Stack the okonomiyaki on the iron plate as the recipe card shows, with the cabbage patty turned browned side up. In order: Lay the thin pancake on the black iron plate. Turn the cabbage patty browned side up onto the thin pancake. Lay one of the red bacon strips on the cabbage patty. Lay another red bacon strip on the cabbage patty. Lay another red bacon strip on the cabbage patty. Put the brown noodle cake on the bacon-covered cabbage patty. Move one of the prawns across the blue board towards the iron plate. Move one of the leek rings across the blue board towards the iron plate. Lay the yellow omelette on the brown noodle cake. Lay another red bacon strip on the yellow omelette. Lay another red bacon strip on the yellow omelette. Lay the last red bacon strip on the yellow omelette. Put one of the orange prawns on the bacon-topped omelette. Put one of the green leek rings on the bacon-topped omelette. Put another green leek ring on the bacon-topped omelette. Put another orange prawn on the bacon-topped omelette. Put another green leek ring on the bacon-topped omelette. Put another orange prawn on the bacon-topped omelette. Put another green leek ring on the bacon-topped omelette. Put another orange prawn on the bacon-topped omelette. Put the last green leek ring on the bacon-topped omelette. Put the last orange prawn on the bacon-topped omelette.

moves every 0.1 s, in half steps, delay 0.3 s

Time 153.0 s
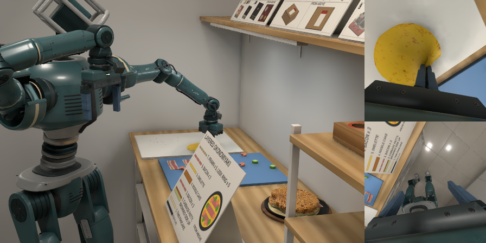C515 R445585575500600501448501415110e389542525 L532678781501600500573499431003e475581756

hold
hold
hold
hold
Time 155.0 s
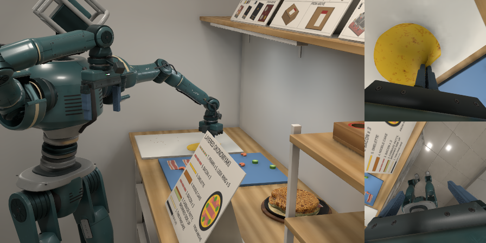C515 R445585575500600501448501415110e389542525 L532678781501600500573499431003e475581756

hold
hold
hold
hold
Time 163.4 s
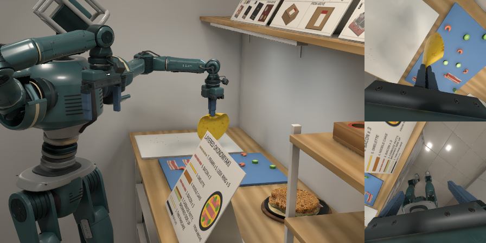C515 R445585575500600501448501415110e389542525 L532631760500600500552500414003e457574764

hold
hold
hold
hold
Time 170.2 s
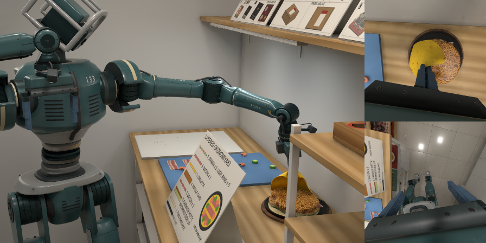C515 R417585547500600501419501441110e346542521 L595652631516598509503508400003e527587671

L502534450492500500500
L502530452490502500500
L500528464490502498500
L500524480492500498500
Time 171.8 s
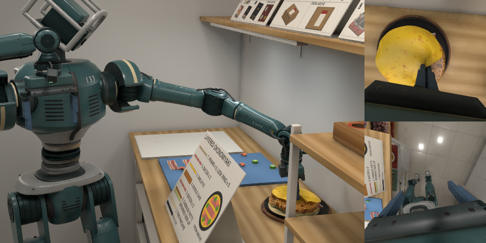C515 R417585547500600501419501441110e346542521 L595665615516599500503500400003e528593659

hold
hold
hold
hold
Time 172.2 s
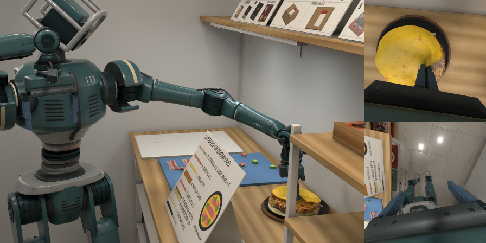C515 R417585547500600501419501441110e346542521 L595665615516599500503500400003e528594659

hold
hold
hold
hold
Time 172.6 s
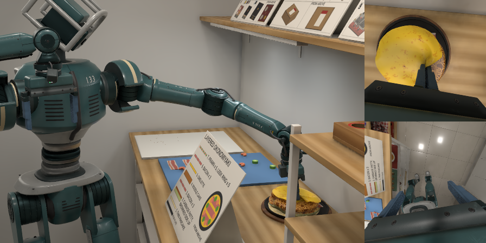C515 R417585547500600501419501441110e346542521 L595665615516599500503500400003e528594659

hold
hold
hold
hold
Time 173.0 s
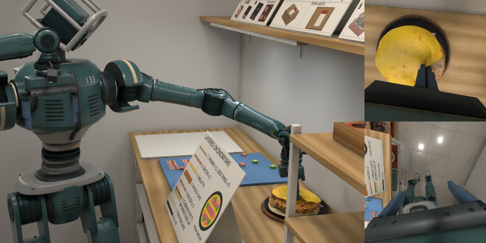C515 R417585547500600501419501441110e346542521 L595665615516599500503500400003e528594659

hold
hold
hold
hold
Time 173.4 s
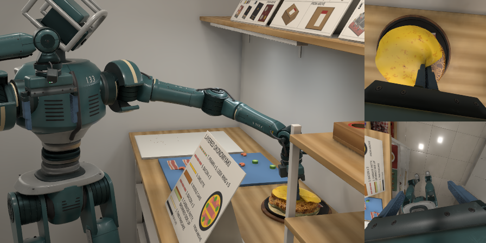C515 R417585547500600501419501441110e346542521 L595665615516599500503500400003e528594659

hold
hold
hold
hold
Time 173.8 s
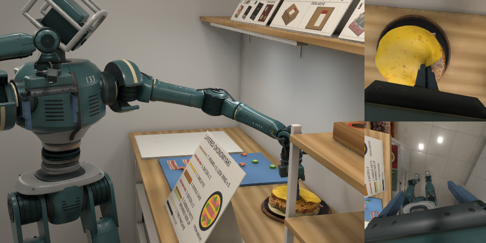C515 R417585547500600501419501441110e346542521 L595665615516599500503500400003e528594659

hold
L498504500
L496508500
L494510498
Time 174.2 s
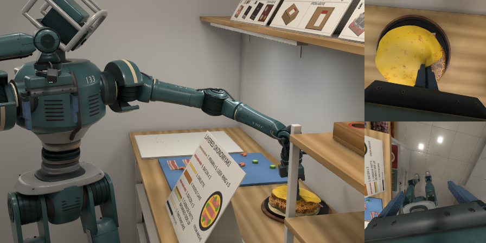C515 R417585547500600501419501441110e346542521 L595665615516599500503500400003e528594659

L494508498
L496506500
L498504498500500502511
L498504494
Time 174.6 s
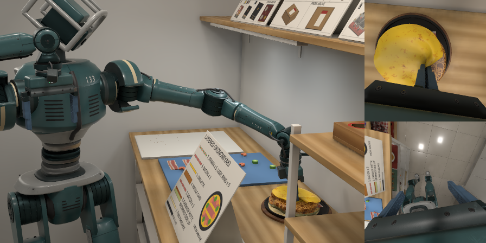C515 R417585547500600501419501441110e346542521 L594667615517599501503500400003e528594660

L500502490500500500519
L500502488
L500502488500500500519
L502502488
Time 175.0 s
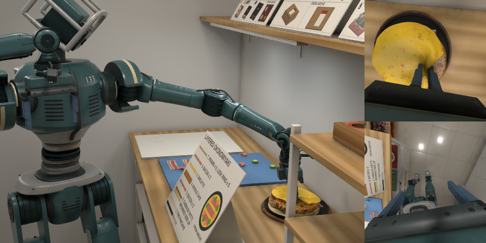C515 R417585547500600501419501441110e346542521 L594667614516599501503500400023e528594659

L502502488500500500507
hold
L500500496
hold
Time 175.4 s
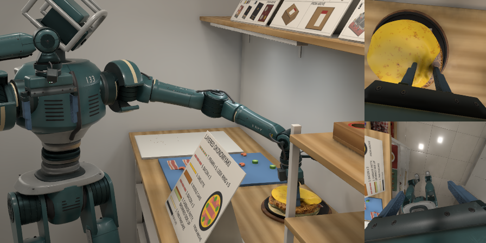C515 R417585547500600501419501441110e346542521 L594667611516599501503500400044e528595656

hold
hold
hold
hold
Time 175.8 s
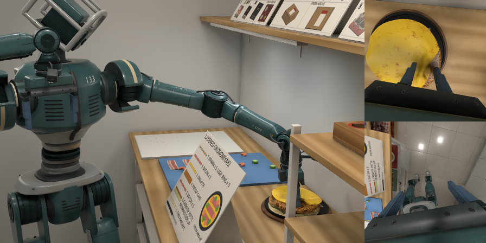C515 R417585547500600501419501441110e346542521 L594667611516599501503500400044e528595656

hold
L500472506
L498444512
L498436518
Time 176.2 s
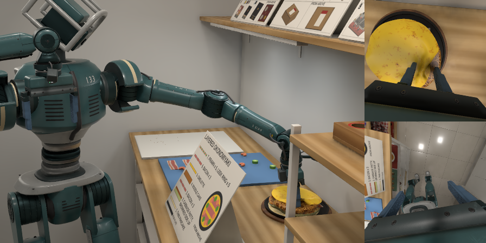C515 R417585547500600501419501441110e346542521 L594667611516599501503500400044e528595656

L496444518
L498468512
L500490504
hold
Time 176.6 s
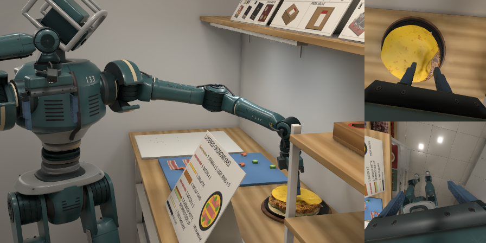C515 R417585547500600501419501441110e346542521 L593655614516599501502500400044e528589663

hold
hold
hold
hold
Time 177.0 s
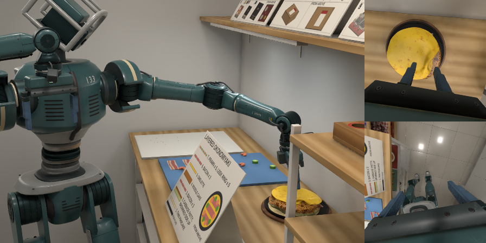C515 R417585547500600501419501441110e346542521 L593653615516599501503500400044e528589664

hold
hold
hold
hold
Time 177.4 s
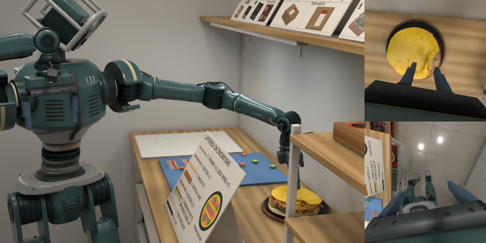C515 R417585547500600501419501441110e346542521 L593653615516599501503500400044e528589664

hold
hold
hold
hold
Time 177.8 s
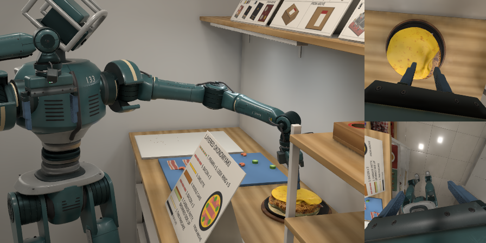C515 R417585547500600501419501441110e346542521 L593653615516599501503500400044e528589664

hold
hold
hold
hold
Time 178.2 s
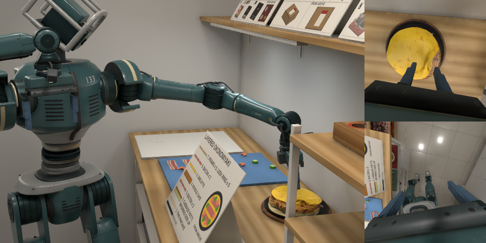C515 R417585547500600501419501441110e346542521 L593653615516599501503500400044e528589664

hold
hold
hold
hold
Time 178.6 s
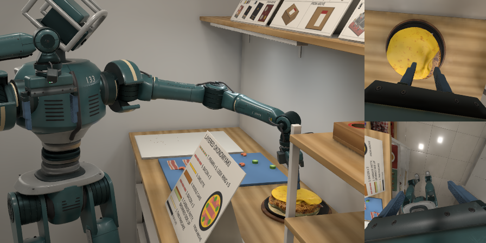C515 R417585547500600501419501441110e346542521 L593653615516599501503500400044e528589664

hold
hold
hold
hold
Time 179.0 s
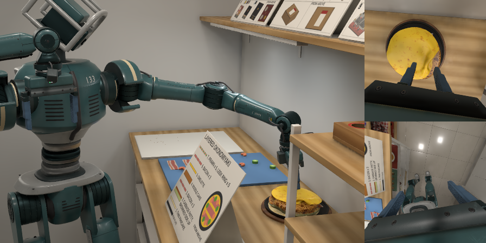C515 R417585547500600501419501441110e346542521 L593653615516599501503500400044e528589664

hold
hold
hold
hold
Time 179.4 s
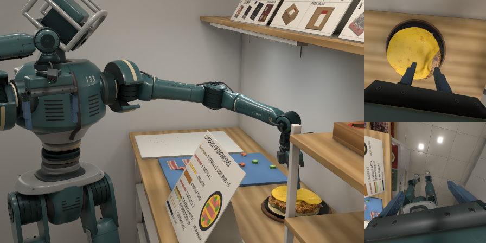C515 R417585547500600501419501441110e346542521 L593653615516599501503500400044e528589664

hold
hold
hold
hold
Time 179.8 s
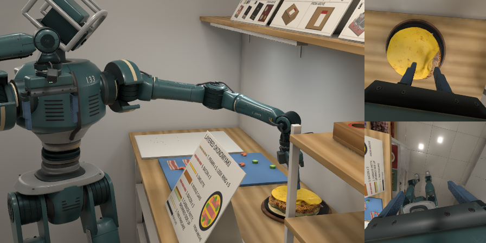C515 R417585547500600501419501441110e346542521 L593653615516599501503500400044e528589664

hold
hold
hold
hold
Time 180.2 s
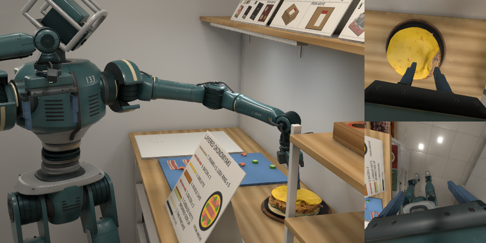C515 R417585547500600501419501441110e346542521 L593653615516599501503500400044e528589664

hold
hold
hold
hold
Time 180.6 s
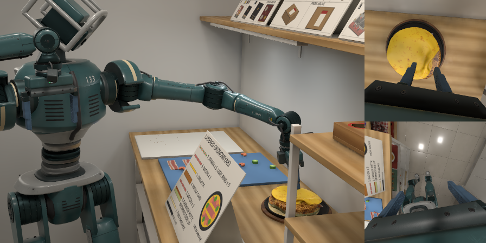C515 R417585547500600501419501441110e346542521 L593653615516599501503500400044e528589664

hold
hold
hold
hold
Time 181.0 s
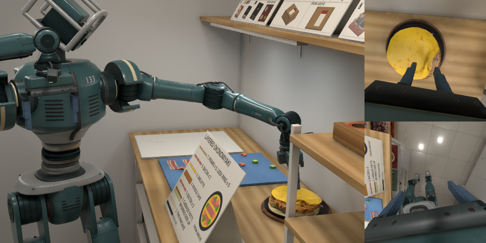C515 R417585547500600501419501441110e346542521 L593653615516599501503500400044e528589664

hold
hold
hold
hold
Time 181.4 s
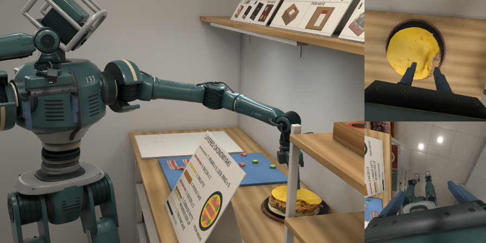C515 R417585547500600501419501441110e346542521 L593653615516599501503500400044e528589664

hold
hold
hold
hold
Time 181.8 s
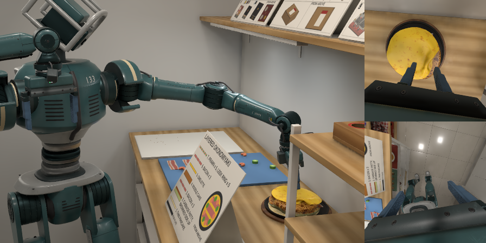C515 R417585547500600501419501441110e346542521 L593653615516599501503500400044e528589664

hold
hold
hold
hold
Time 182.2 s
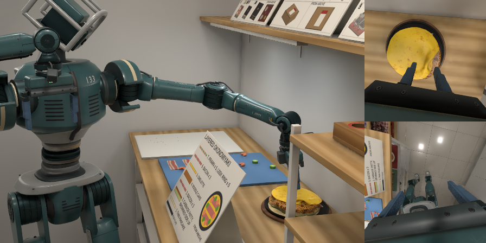C515 R417585547500600501419501441110e346542521 L593653615516599501503500400044e528589664

hold
hold
hold
hold
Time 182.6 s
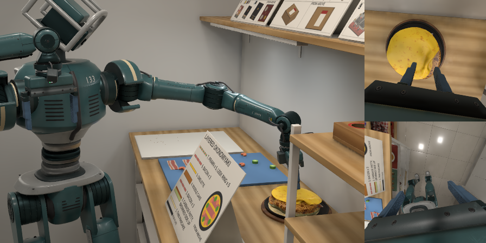C515 R417585547500600501419501441110e346542521 L593653615516599501503500400044e528589664

L502526500500500504491
L502552502500500506489
L502558502500500506500
L500548502
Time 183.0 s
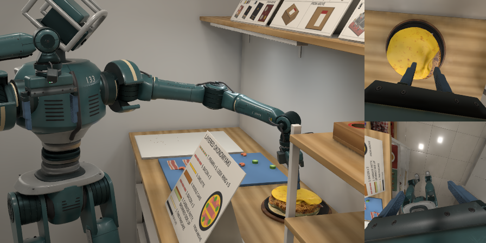C515 R417585547500600501419501441110e346542521 L593655615515599501503500400039e528590662

L500534502
L500522500
hold
hold
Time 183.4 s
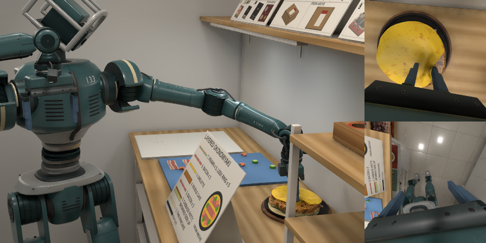C515 R417585547500600501419501441110e346542521 L593666615512599501503500400033e528594658

hold
hold
hold
hold
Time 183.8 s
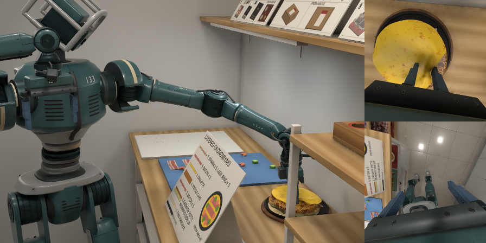C515 R417585547500600501419501441110e346542521 L593667615512599500503500400033e528595658

hold
hold
hold
hold
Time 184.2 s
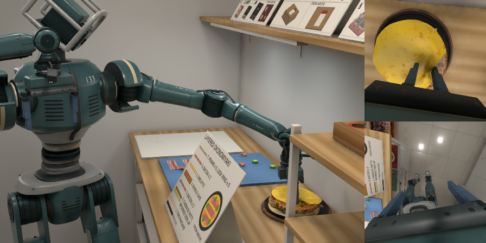C515 R417585547500600501419501441110e346542521 L593667615512599500503500400033e528595658

hold
hold
hold
hold
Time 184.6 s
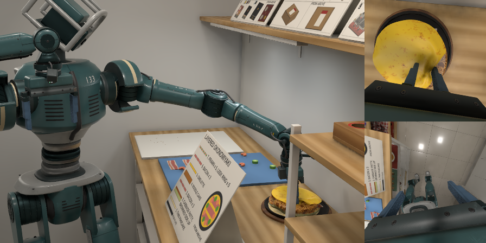C515 R417585547500600501419501441110e346542521 L593667615512599500503500400033e528595658

hold
hold
hold
hold
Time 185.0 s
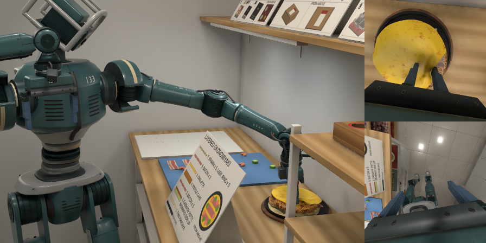C515 R417585547500600501419501441110e346542521 L593667615512599500503500400033e528595658

hold
hold
hold
hold
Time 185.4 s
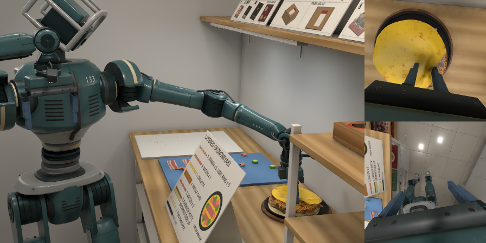C515 R417585547500600501419501441110e346542521 L593667615512599500503500400033e528595658

hold
hold
L500502500500500500505
L500502498
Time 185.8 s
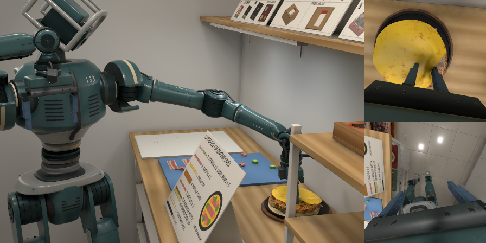C515 R417585547500600501419501441110e346542521 L593667615512599500503500400033e528595658

L500502494500500500511
L502502490
L502502490500500500515
L500502492
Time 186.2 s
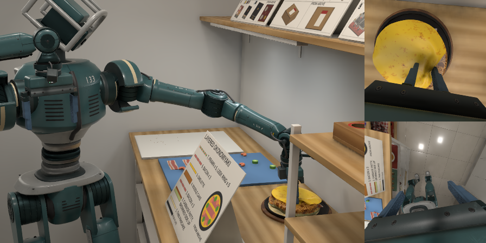C515 R417585547500600501419501441110e346542521 L593667615512599500503500400035e528595657

L500502492500500500506
L500502492
L500502492
hold
